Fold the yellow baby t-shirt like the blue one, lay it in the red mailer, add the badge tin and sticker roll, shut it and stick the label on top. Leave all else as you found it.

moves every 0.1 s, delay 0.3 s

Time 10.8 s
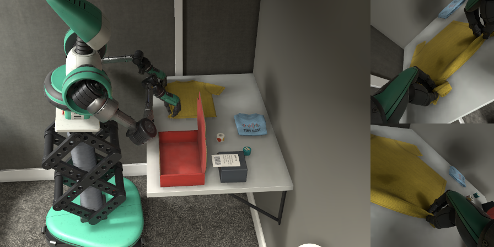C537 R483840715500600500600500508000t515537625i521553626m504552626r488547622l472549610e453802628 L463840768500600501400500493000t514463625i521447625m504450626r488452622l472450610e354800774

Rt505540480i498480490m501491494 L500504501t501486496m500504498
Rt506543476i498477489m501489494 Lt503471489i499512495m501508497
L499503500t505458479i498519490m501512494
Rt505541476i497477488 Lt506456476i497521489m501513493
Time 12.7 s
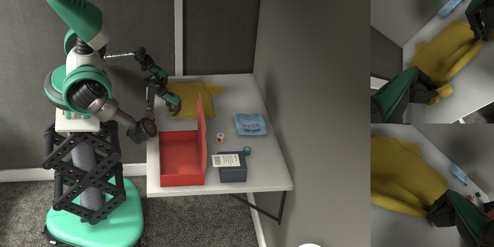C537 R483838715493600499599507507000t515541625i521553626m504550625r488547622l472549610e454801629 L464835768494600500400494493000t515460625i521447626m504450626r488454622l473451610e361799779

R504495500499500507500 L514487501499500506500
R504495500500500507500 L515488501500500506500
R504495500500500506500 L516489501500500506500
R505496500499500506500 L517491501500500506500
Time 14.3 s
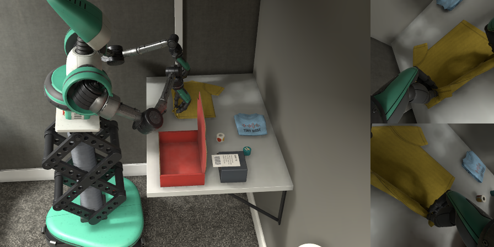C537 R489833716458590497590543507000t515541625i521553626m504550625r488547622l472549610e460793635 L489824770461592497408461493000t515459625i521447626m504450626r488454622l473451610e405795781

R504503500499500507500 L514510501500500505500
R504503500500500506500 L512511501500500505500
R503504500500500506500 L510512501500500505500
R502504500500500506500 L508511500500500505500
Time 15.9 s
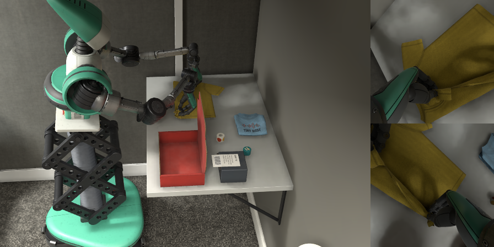C537 R492837716436576495576565505000t515541625i521553626m504550625r488547622l472549610e463785641 L500837771441581495419441494000t515459625i521447626m504450626r488454622l473451610e426790770

R500499500500500499500t504534481i498480490m501493495r500503500l499503500 Lt505465481i498518491m501510494r499496500l499497500
R500499500500500497500t501510494i500498497m500508499r499511501l498512501 L500499500500500499500t502488493i499501497m500494498r499486501l498491501
R501498500500500495500t499483500i499516500m500520500r499526500l498524501 L501499500500501497500t500515500i499484500m500482501r499477501l499477501
R501498500500500494500t499474501i499519500m501523501r500526500l500522500 L502498500500501496500t500524501i499482500m500480500r500478500l500476500
R501498500500500493500t500471501i499522499m501518500r501517499 L502497500500500495500t500527501i500479500m500485499r501486499
R501498500501500492500t500486500i500513499m500511500r501507499l502509499 L502497500500500494500t500513500i500490500m500490499r501492499l501493499
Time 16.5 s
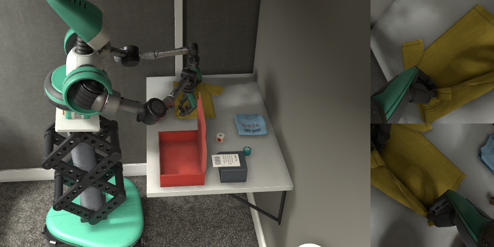C537 R492837716438578495578562506000t516542623i522556626m503555625r487555623l471557610e463785640 L501837771442581496419442494000t515458623i521445625m504446625r487444622l471445610e425790770

R502499500501500492500t500497499i500510499m500509500r500504499 L503497500500500493500t500503500l501497499
R502499500501500492500i500507500r500502500l501504499 L503497500500500493500t500499500
R501499500500500492500t500501500i500506500m500505501 L504497500501500493500i500501500
R501498500500500492500r500499500 L503496500501500493500
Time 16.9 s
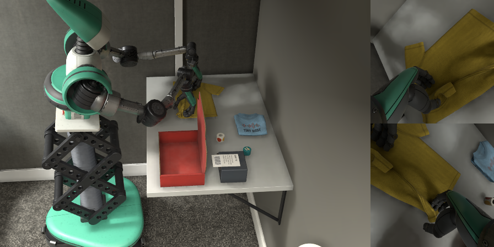C537 R493836716446584496584554506045t515515624i521576625m504575625r488577622l472577610e464786638 L502836771448586496415448495043t515483624i521424625m504426625r487425622l472424610e422792772

R501498500501500492500i500502501m500501501r500499500 L503495500500500492500
R501497500501500492500 L503494501500500492500
R500497500501500491500i500497500m500497500 L504494500500500493500
R500496500501500491500i500496500m500497500 L505494500500500493500
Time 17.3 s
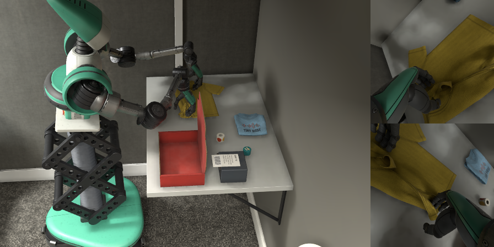C537 R494835716456590497590544506050t515516624i521581625m504581625r487578621l472580609e464787635 L503835771457590497410457494042t515482624i521425626m504424625r487424622l473422609e419794773

R500497500500500492500i500496500 L504495500500500493500
R501498500500500494500 L503495501501499493500
R501498500500500495500 L503496501501499495500
R500499500500500496500 L502497500500500497500
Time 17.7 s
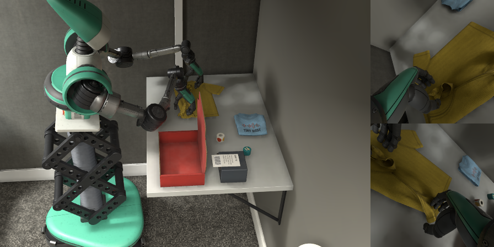C537 R495834716468595498594532507047t515516624i521578625m504578626r487577621l472580609e464788633 L506832771467594497406467494042t515482624i521425626m504424625r487424622l473422609e416795775

R500499500
hold
L500500500
hold
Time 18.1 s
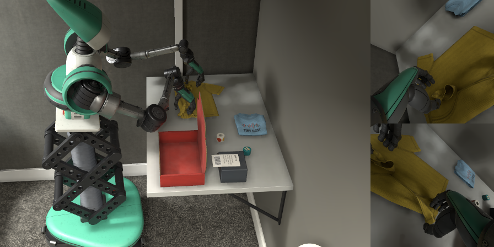C537 R495834716474597498596526507046t515516624i521577625m504578626r487577621l472580609e464788632 L507831772473596498404473493042t515482624i521425626m504424625r487424622l473422609e414795775

Rt500502500i500497500m500496499r500497500l500496500
R499499500501500499500t500508500i500495500m500494499r500495500l500494500 L499499500500500498500
R499498500501500498500t500510500i500495500m500495500r500495500l500494500 L498499500500500497500
R499498499500500497500t500504500i500495500m500496500r500495500l500494500 L496500499500500496500
R499497499500500496500t500503500i500495500m500496500r500495500 L496500499500500495500
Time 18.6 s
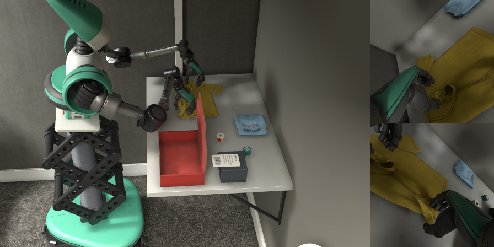C537 R495834716474597498596526506045t515517624i521576625m504577625r487577622l472579609e464788632 L507831772473596498404473494042t515482624i521425626m504424625r487424622l473422609e414795775

R498496499500500496500t500503500i500498500m500499500 L495500499501500493500
R498496499501500495500t501514496i500493498m500497499 L494500499501500492500
R497496499501499493500t500501500i500499500m500499500 L493500498500500490500
R497497499501499493500t500507498i500495499m500497499 L494500498500499489500
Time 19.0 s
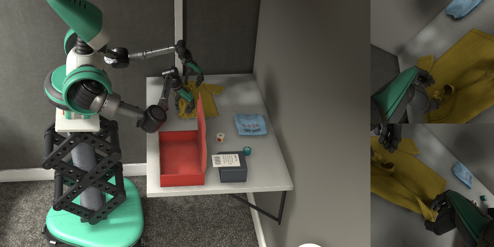C537 R495833716478598498597522507031t515524624i521569625m504570625r487570622l472571609e464788632 L506831771479598498403479494042t515482624i521425626m504424625r487424622l473422609e411797776

R496496499501500493500t499494502i500502501m500499501 L494500498501499489500
R496497498501500492500e502498495 L495500499501500489500
R496498498501500490500 L496502498500500489500
R496497498501500490500 L497503498500500490500
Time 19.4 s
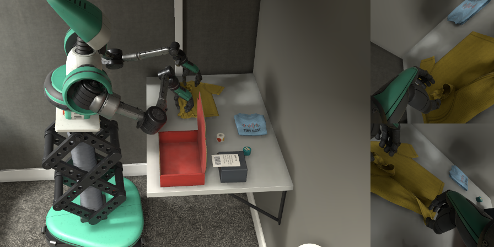C537 R494832716488599500599512508019t516532623i521564625m504567624r488568621l472570609e464788629 L504831771494600499400494493042t515482624i521425626m504424625r487424622l473422609e400800778

R494497498501500489500 L498505498501500491500
R493498498500500489500 L498505499501500491500
R493499497500500488500 L498506499500500491500
R494500497501500488500 L499504499500500492500
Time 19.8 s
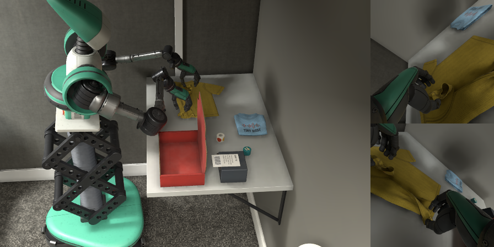C537 R493831715500600501600500507025t515527624i521567625m504567626r488568621l472570609e465788627 L503832770507600500401507493042t515482624i521425626m504424625r487424622l473422609e393802778

R493500497501500489500 L503503499500500495500
R493500498501500489500 L509501499
R493501498501500488500 L514501500
R494502498501500488500 L517501501
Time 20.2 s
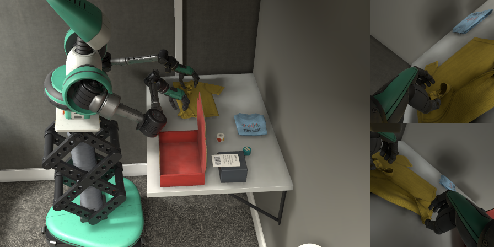C537 R491830714518598502598482507025t515527624i521567625m504567626r488568621l472570609e464789626 L503834770520598501402520493042t515482624i521425626m504424625r487424622l473422609e387804777

R494502497501500489500 L518501502
R494501497501500490500e500500501 L518500501
R494502497500500490500 L518500501
R496502498500500490500 L518500501
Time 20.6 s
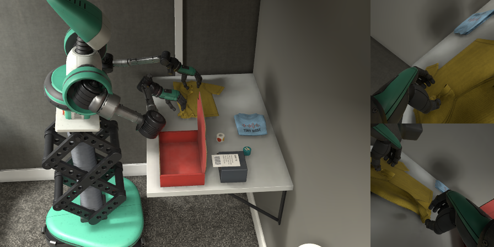C537 R489830713532595503594468507025t515527624i521567625m504567626r488568621l472570609e463790626 L508835770521598501402521493042t515482624i521425626m504424625r487424622l473422609e391804776

R496503499501500491500 L518500501
R497503499501500491500 L517499501
R498503499501500493500 L515497502501500501500
R499504499500500496500 L513495502500500503500
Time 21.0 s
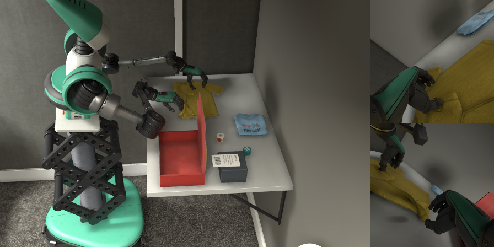C537 R488831712546589504589454507025t515527624i521567625m504567626r488568621l472570609e463791626 L516835771521598501402521493042t515482624i521425626m504424625r487424622l473422609e398804774

R500503500500500497500 L511491502500500503500
R500503500 L509489502500500503500
R500502500500500498500 L507489501
R500502500 L506490501500500502500
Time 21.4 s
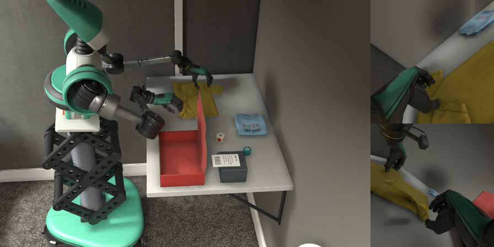C537 R487832712554584504584446506025t515527624i521567625m504567626r488568621l472570609e462792627 L523834771518598501402518493042t515482624i521425626m504424625r487424622l473422609e407802772

R501501500500500499500 L504491500
R501501500500500499500 L503494500500500501500
R500500500 L501497500
hold
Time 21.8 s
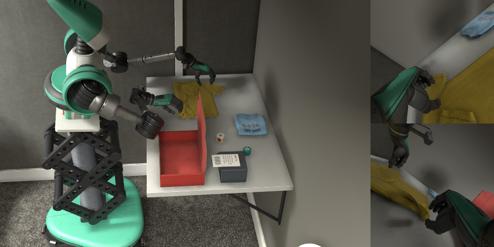C537 R487833712556583504582444506025t515527624i521567625m504567626r488568621l472570609e462793627 L525830772515599501401515493042t515482624i521425626m504424625r487424622l473422609e411800772

L500499501
L500499501
hold
hold
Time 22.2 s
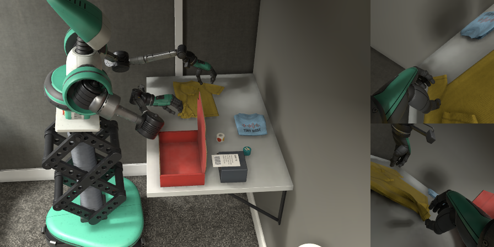C537 R488834712557582504582443506025t515527624i521567625m504567626r488568621l472570609e461793627 L526829772514599501401515493042t515482624i521425626m504424625r487424622l473422609e412800772

R500499500500500502500t500503500i500499500m500499500r500497500l500497500
R501499500500500504500t501509498i500496499m500497499
R502498500500500507500t500503500i500499500m500499500
R502498501499500510500t501507498i500496499m500497499e504496497
R502498501499500512500t500497500i500500501m500499500
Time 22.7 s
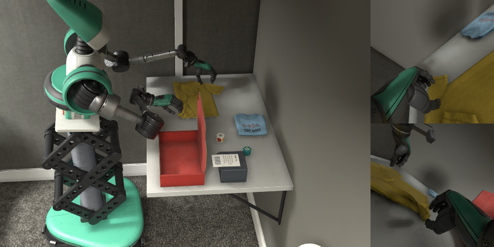C537 R488833712556583504583444506023t515528624i521566625m504567626r488566621l472568609e462793627 L526828772515599501401515493042t515482624i521425626m504424625r487424622l473422609e412800772

R503498501499500514500t500497500
R503498500499500514500t499496501
R502498500499500514500
R502499501499500514500
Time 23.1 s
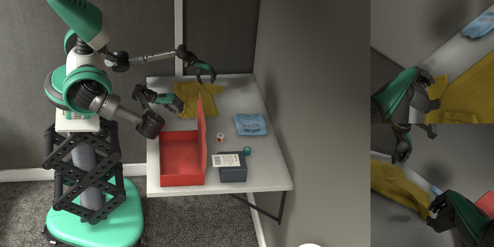C537 R488833713545589504589455507015t516534623i521563625m504564625r488565621l472567609e463792626 L526829772515599501401515493042t515482624i521425626m504424625r487424622l473422609e412800772

R503500501499500514500e502496500
R503501501499500514500
R504502501499500514500
R503504500499500513500
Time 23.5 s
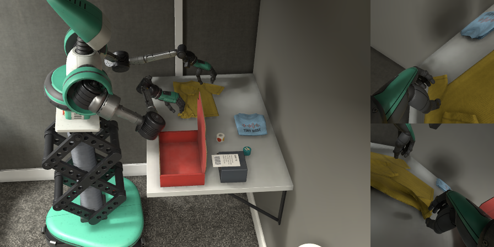C537 R488833713526596503596473507020t515530624i521564626m504564625r488565621l472567609e463791625 L526828772515599501401515493042t515482624i521425626m504424625r487424622l473422609e412800772

R503505500499500512500
R501507500499500508500
R500509500
R499508500
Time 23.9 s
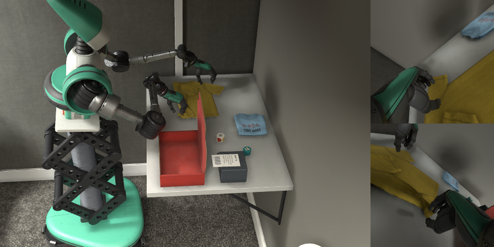C537 R489834713507600501599493507020t515530624i521564626m504564625r488565621l472567609e463790625 L526828772515599501401515493042t515482624i521425626m504424625r487424622l473422609e412800772

R500507500
hold
hold
hold
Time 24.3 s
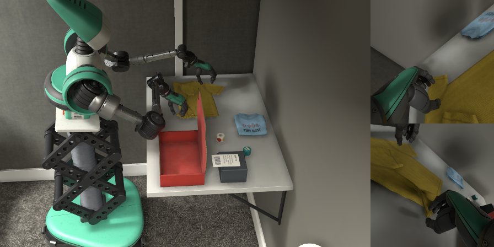C537 R489837713500600500600500507020t515530624i521564626m504564625r488565621l472567609e463791625 L526828772515599501401515493042t515482624i521425626m504424625r487424622l473422609e412800772

hold
R500501500
R500502500
R499503500
R499503500
Ri500500499
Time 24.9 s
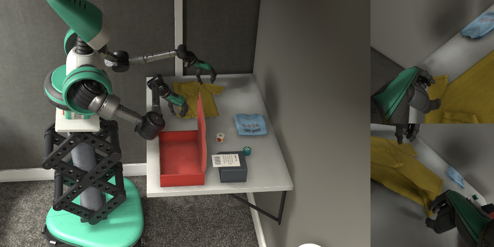C537 R489839713500600500600500507020t515530624i521564626m504564625r488565621l472567609e462792625 L526828772515599501401515493042t515482624i521425626m504424625r487424622l473422609e412800772

R500503500
hold
hold
Rm500501501
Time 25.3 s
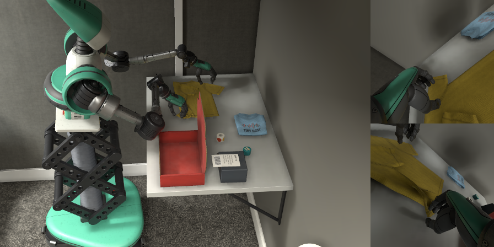C537 R489839713501600500600499507020t515530624i521564626m504564625r488565621l472567609e462792625 L526828772515599501401515493042t515482624i521425626m504424625r487424622l473422609e412800772

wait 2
Rt500504500i500497501m500496501r500495500l500495500
hold
Rt500504500i500496500m500496500r500495500l500495500
Rt500504500i500494500m500495500r500495500l501495500
Rr500495500l501495500
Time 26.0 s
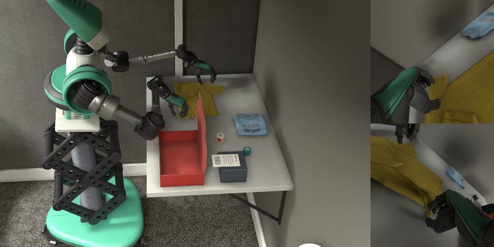C537 R489839713501600500600499507016t515532624i521563625m504561625r488562622l472564609e462792625 L526828772515599501401515493042t515482624i521425626m504424625r487424622l473422609e412800772

Rt500504500i500495500m500496500r500495500l500495500
Rt500504500i500494500m500496500r500495500l500495500
Rt500504500i500495500m500496501r500495500l500495500
Rt500504500i500494499m500496501r500495500l500495500
